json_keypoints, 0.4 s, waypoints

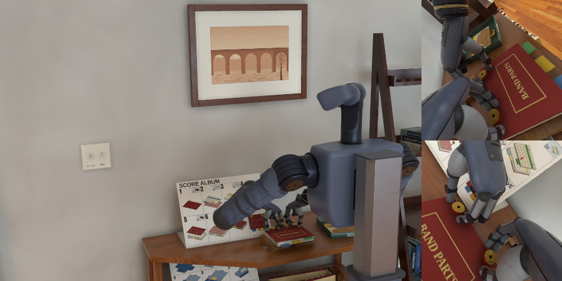R 496 -8 68, 0 -1 -100, 89 46 0, 31, tips 15 24 124, 24 69 125, 6 70 126, -10 41 60, -22 40 55. L 492 101 68, 0 1 -100, -9 100 1, 31, tips 16 -24 125, 24 -69 125, 6 -70 126, -10 -41 61, -22 -40 55. Base. Camera -1315 902 886, 94 -27 -20, -28 -96 -3
{"right": {"points": [495.6, -7.0, 187.7, 473.3, -19.9, 67.8, 518.3, 3.5, 67.6], "thumb": [14.6, 23.7, 124.3], "index": [24.0, 68.9, 125.2], "middle": [6.3, 70.0, 125.7], "ring": [-10.1, 40.7, 60.2], "little": [-21.8, 39.9, 54.7]}, "left": {"points": [492.5, 99.5, 188.4, 490.0, 125.9, 68.6, 494.9, 75.2, 68.1], "thumb": [15.6, -23.6, 124.7], "index": [24.1, -69.1, 125.3], "middle": [6.4, -69.8, 125.8], "ring": [-9.7, -40.6, 60.8], "little": [-21.9, -39.9, 54.9]}, "base": [0.0, 0.0, 0.000]}

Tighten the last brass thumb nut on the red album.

{"right": {"points": [496.6, -8.4, 187.5, 488.6, -33.5, 67.6, 504.1, 16.0, 67.4], "thumb": [14.6, 23.8, 124.3], "index": [23.9, 70.1, 125.2], "middle": [6.3, 70.8, 125.7], "ring": [-10.0, 40.3, 65.4], "little": [-21.3, 38.7, 58.8]}, "left": {"points": [492.0, 99.6, 189.0, 472.9, 116.3, 68.9, 512.1, 83.9, 69.0], "thumb": [14.6, -23.9, 124.7], "index": [24.1, -69.3, 125.3], "middle": [6.3, -70.1, 125.9], "ring": [-9.7, -40.4, 65.8], "little": [-21.0, -39.2, 59.3]}, "base": [-0.1, 0.0, 0.000]}
